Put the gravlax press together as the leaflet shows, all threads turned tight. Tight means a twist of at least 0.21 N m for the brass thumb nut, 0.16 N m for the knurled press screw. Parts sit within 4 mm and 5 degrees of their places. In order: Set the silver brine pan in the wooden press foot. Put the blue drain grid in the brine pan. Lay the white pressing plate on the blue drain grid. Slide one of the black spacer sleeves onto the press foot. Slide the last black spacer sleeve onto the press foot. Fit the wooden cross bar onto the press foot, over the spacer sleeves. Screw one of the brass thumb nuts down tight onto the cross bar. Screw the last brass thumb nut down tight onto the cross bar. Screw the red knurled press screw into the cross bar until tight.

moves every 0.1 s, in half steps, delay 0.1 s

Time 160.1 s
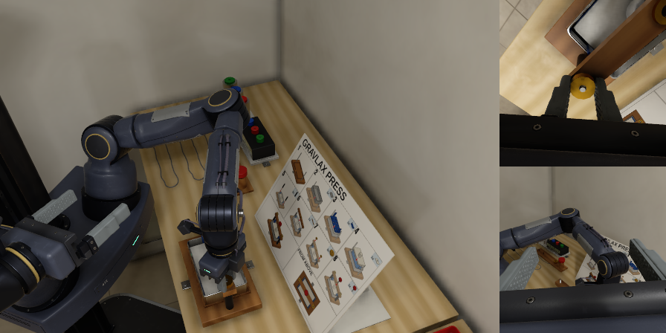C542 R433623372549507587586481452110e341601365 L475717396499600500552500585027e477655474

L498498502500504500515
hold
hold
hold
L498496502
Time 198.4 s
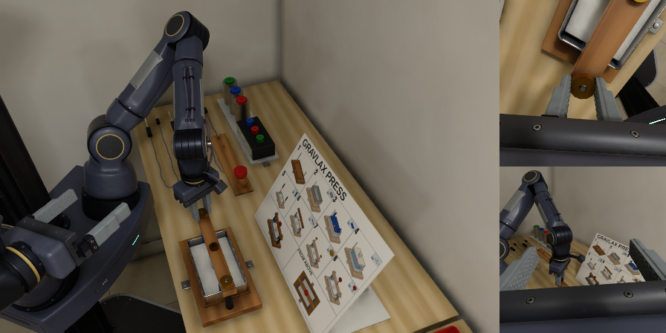C542 R433623372549507587586481452110e341601365 L457717448500600500423500436027e452626519

L498498500500536500500
L498498500500536500500
L498498500500538500500
L498498500500564500500e515526508
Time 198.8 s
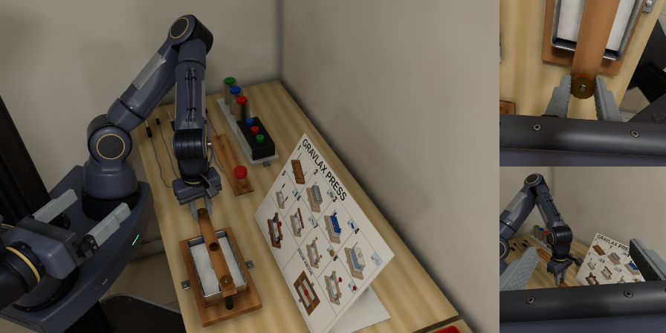C542 R433623372550507587586481452110e342601365 L457717448500600500409500459027e454629520

L498498500500590500500
L498498500500602500500e523542511
L498498500500604502500
L498498500500606502500
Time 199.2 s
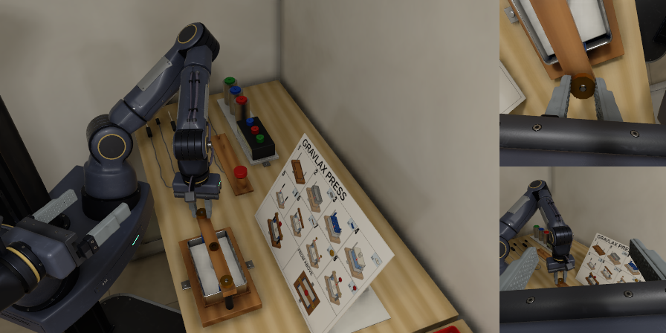C542 R433623372549507587586481452110e342601365 L457717448500600500402500521027e458635523

L498498500500608500500e521542508
L498498500500606500500
L496498500500604500500e520544502
L496498500500606500500
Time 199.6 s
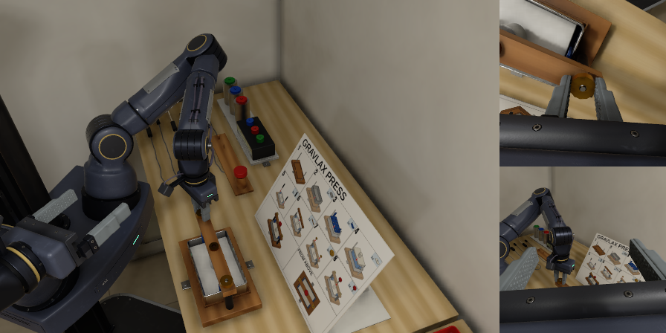C542 R433623372549507587586481452110e341601365 L457717448500600500446500584027e462643524

L496498500500606500500
L496498500500604500500e516538500
L496498500500604500500
L496498500500606500500e516542496
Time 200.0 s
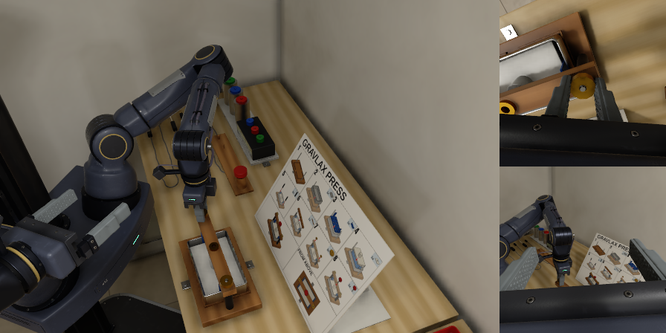C542 R433623372549507587586481452110e341601365 L457717448500600500520500598027e466652525

L498498500500608500500
L498498500500606500500
L498498500500604500500e511536495
L498498500500588500500
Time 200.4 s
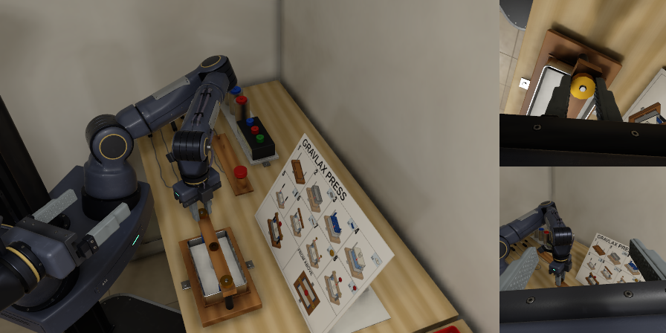C542 R433623372549507587586481452110e341601365 L457717448500600500583500555027e468659525

L498498500500566500500
L498498500500536500500
L498498502500512500500
hold
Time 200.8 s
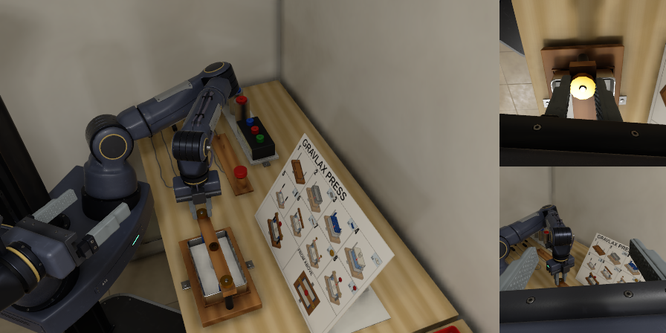C542 R433623372549507587586481452110e341601365 L457717448500600500598500519027e470664524

hold
L498498500500500500511
hold
hold
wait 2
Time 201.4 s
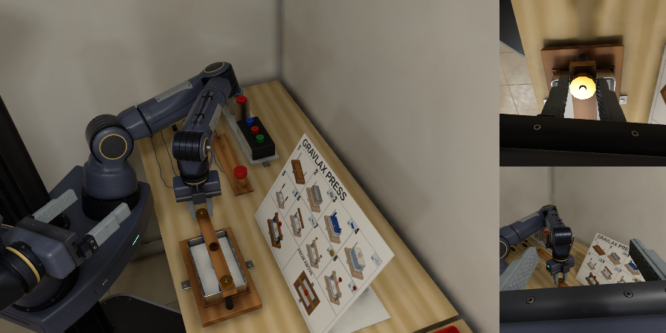C542 R433623372549507587586481452110e341601365 L457717448500600500598500519038e470664524

hold
L498500502500496500500
L498500502500476500500
L498498500500452500500e498490500
L498498500500424500500
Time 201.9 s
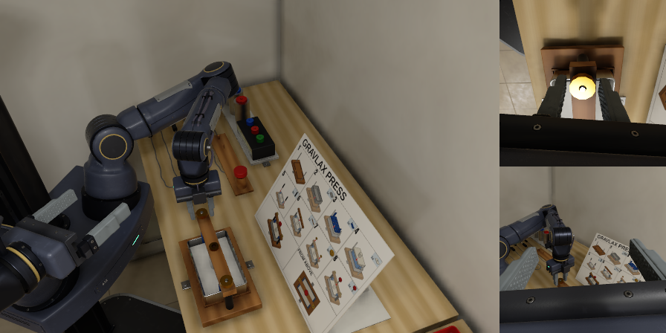C542 R433623372549507587586481452110e341601365 L457717448500600500597500525038e469663525

L498498500500404500500e492472499
L498498502502396500500
L498498500500392500500e488464499
L498500500500392500500
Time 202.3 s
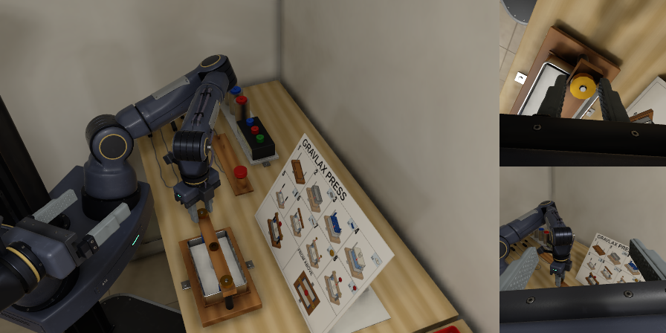C542 R433623372549507587586481452110e341601365 L457717448500600501563500578038e468658525

L498500500500396500500e488466499
L498498500500394500500
L498498500500394498500e486464498
L498498502502396500500
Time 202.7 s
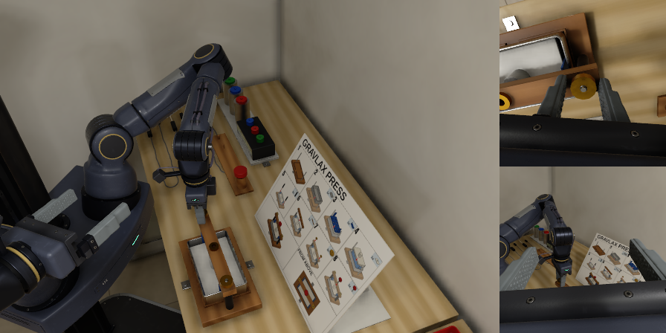C542 R433623372549507587586481452110e341601364 L457717447499600500489500599038e465649525

L496498502500394500500e483464496
L498498500500394500500
L498500500500392500500e481462492
L500500500500394500500
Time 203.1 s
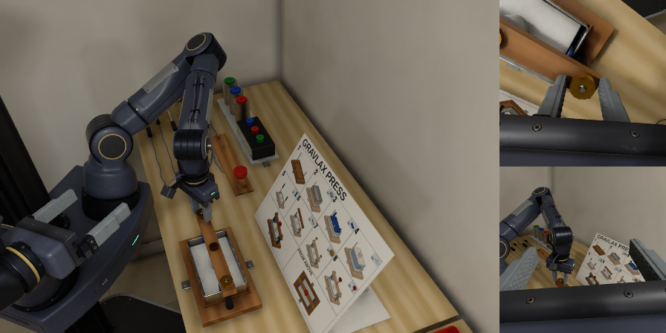C542 R433623372549507587586481452110e342601364 L457717448499600500423499563038e461641524

L498498500500392500500e479462490
L498498502500394500500
L498498502500394500500e479464488
L498498500500394500500
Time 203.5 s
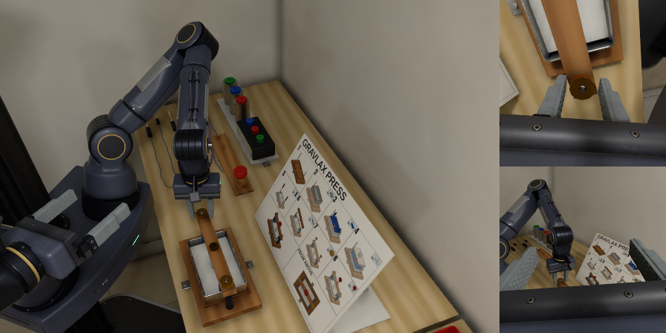C542 R433623372549507587586481452110e341601365 L457717448499600500400499491038e457633522

L498500500500396500500e480466484
L498500500500394500500
L498498500500394500500e480470482
L498498500500392500500
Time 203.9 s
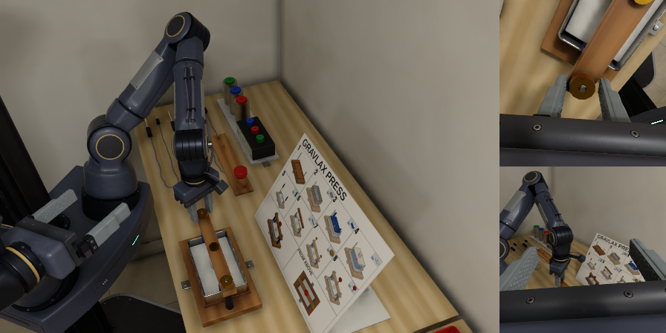C542 R433623372549507587586481452110e342601365 L457718448500600499435499424038e452625518

L498498502500398500500e480472482
L498498502500414500500
L498498500500436500500
L498500500500464500500
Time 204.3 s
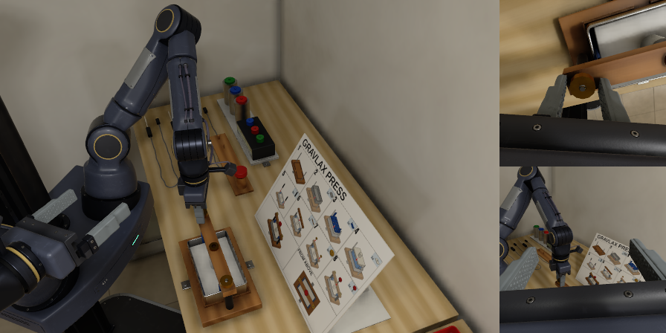C542 R433623372549507587586481452110e342601364 L457717448500600500503500400038e448619515

hold
hold
L498498502500500500482
hold
hold
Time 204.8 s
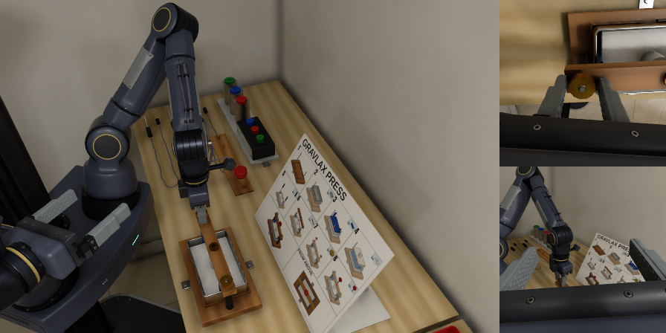C542 R433623372549507587586481452110e342601364 L457717448500600500519500402038e447618514

hold
hold
hold
L498500500500504500492
L498500500500524500500e507510507
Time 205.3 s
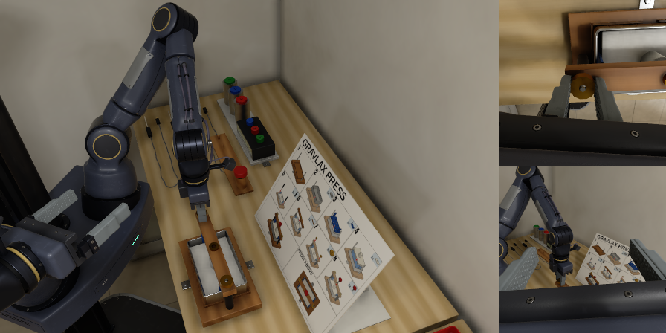C542 R433623372549507587586481452110e342601364 L457717448500600500519500402027e447618514

L498500500500550500500
L498500500500578500500e518524514
L498500500500598500500
L498500500500606500500e526534519
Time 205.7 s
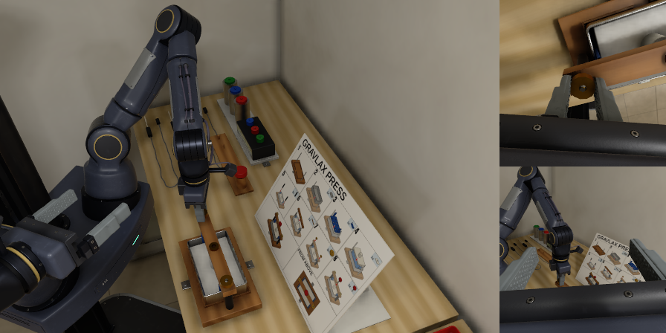C542 R433623372549507587586481452110e342601364 L457717448500600500485500401027e449621516

L498500500498606500500
L498500500498608500500e524538519
L498500500498608500500
L498500500498608500500e524542515
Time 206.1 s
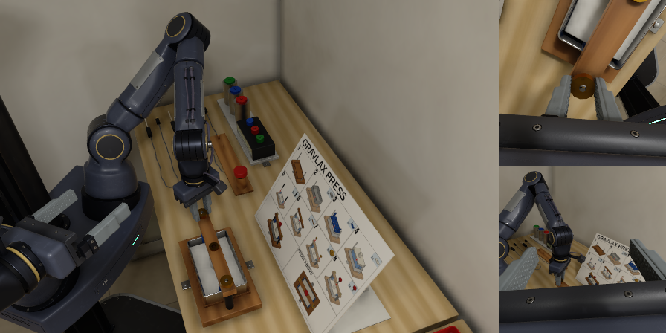C542 R433623372549507587586481452110e342601364 L457717448500600500420500440027e454628519

L498500500500606500500
L498500500500610500500e526544513
L498500500500610502500
L498500500500608502500e523544509
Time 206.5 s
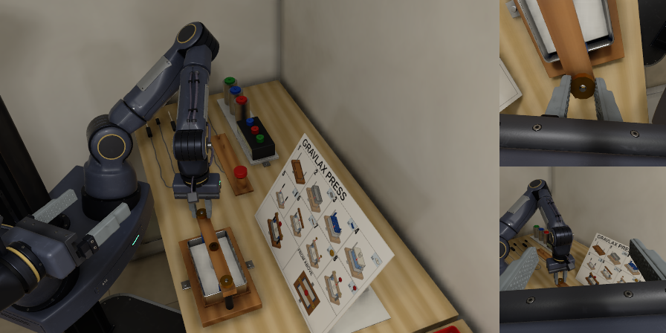C542 R433623372549507587586481452110e341601364 L457717448500600500401500515027e458636522

L498500500500608502500
L498500500500608502500e521544508
L498500500500606502500
L498498500500590502500e516536502
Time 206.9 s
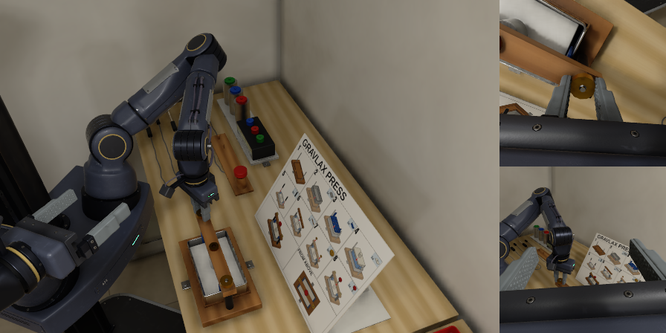C542 R433623372549507587586481452110e341601364 L457717448500600500441500581027e463644524

L498498500500568500500
L498498500500552500500
L498500500500544500500
L498500500500540500500e508520499
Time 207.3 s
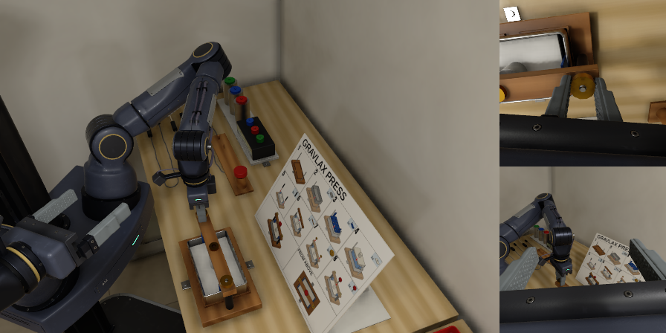C542 R433623372549507587586481452110e342601365 L457717448500600500491500600027e465650525

L498500500500542500500
L498500500500542500500
L496500500500540500500
L496498500500526500500
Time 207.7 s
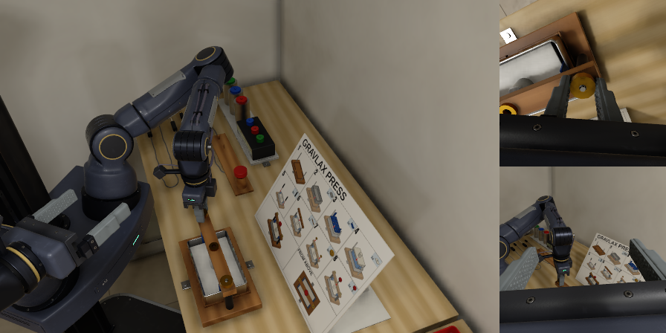C542 R433623372549507587586481452110e341601365 L457717448500600500519500598028e466653525

hold
hold
L498498500500516500500
L498498500500528500500
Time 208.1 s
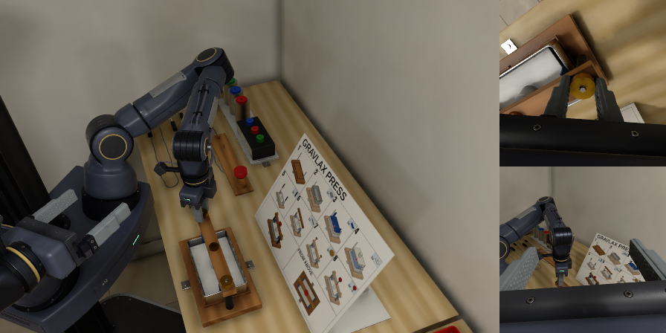C542 R433623372549507587586481452110e341601365 L457717448500600500529500596029e467654525

L498498500500524500500e506514499
hold
hold
hold
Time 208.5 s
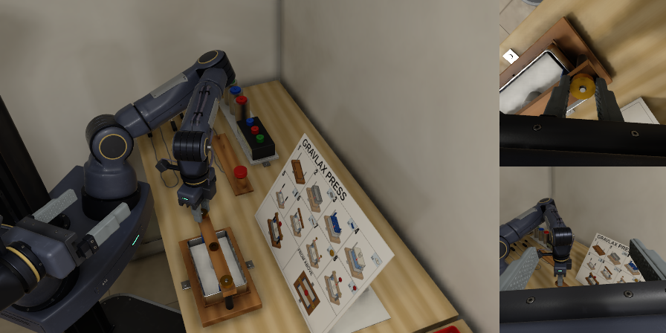C542 R433623372549507587586481452110e341601365 L457717448500600501541500591029e467656525

L498500500500516500500
L498500500500528500500
L498500500500522500500
L498500500500510500500
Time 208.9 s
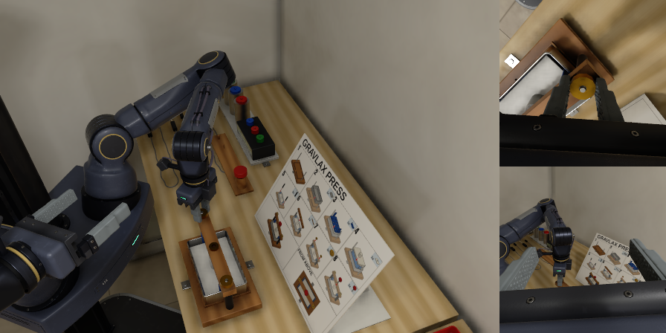C542 R433623372549507587586481452110e341601364 L457717448500600501547500588029e468656525

hold
hold
L498498500500514500500
L498498500500528500500
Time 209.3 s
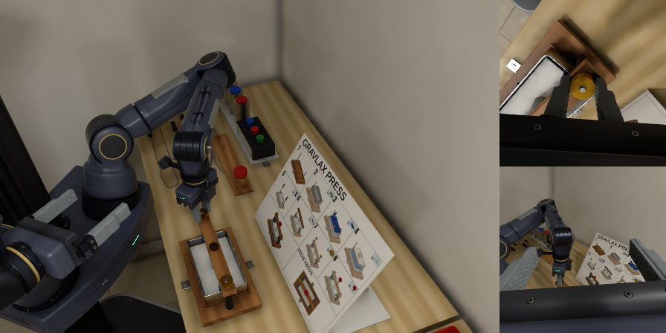C542 R433623372549507587586481452110e342601365 L457717448500600501553500585029e468657525

L498500500500534500500
L498500500500532500500e506516497
L498500500500520500500
hold
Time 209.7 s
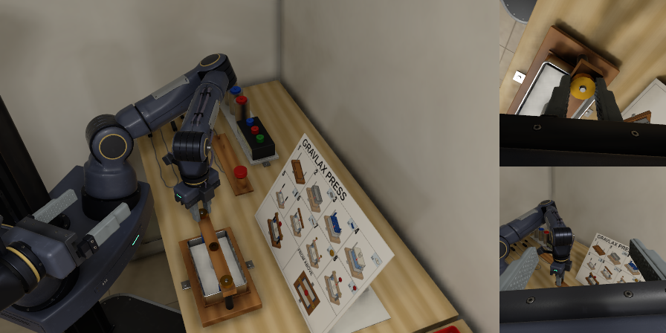C542 R433623372549507587586481452110e341601364 L457717448500600501570499571027e468659524

hold
L498498500498516500500
L498498500498528500500
L498498500500524500500
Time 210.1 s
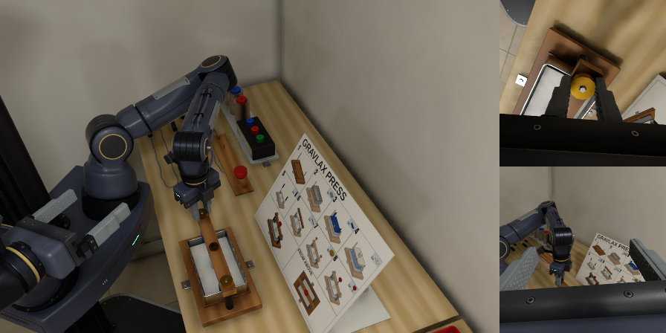C542 R433623372549507587586481452110e341601364 L457717448500600501574500568027e468659525

hold
L498500500500506500500
hold
hold
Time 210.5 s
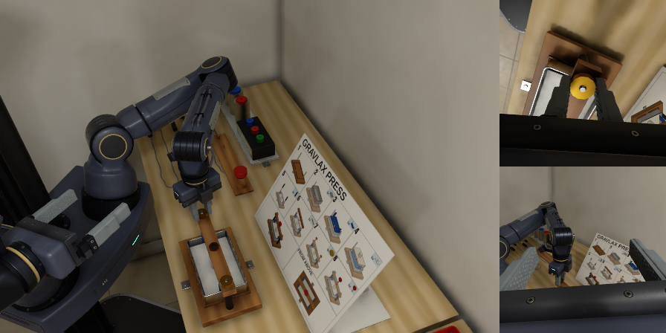C542 R433623372549507587586481452110e341601365 L457717448500600501580500560028e469660525

L498500500500504500514
hold
hold
hold
hold
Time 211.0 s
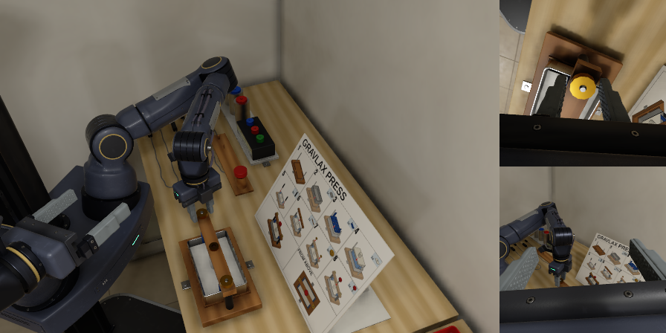C542 R433623372549507587586481452110e341601364 L457718448500600501580500559042e469660525

L498498502
L498494502
L498478502500498500500
L498462500500492500524
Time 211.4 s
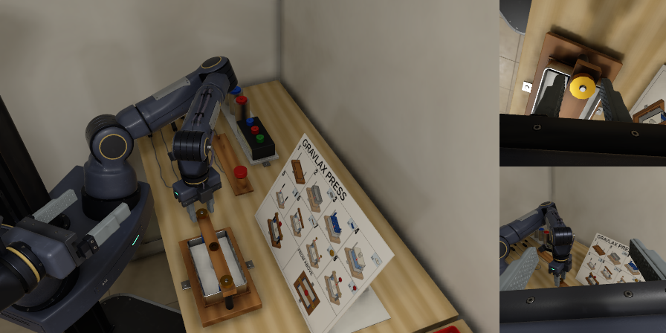C542 R433623372549507587586481452110e341601364 L457717448500600501581500559042e469660525

L498460502504474502500e495474494
L499466506506456503500
L501474508510442503500
L501480510510434501500
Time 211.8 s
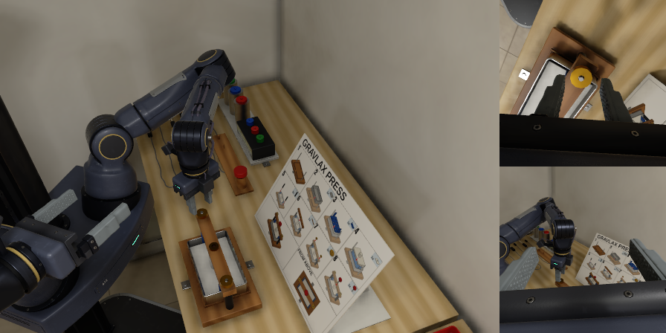C542 R433623372549507587586481452110e341601365 L457710448498600503569499572042e467655524

L501486510510430501500
L501490510510432501500e487468495
L503492508510432499500e489472495
L503494508510432497500e487470495
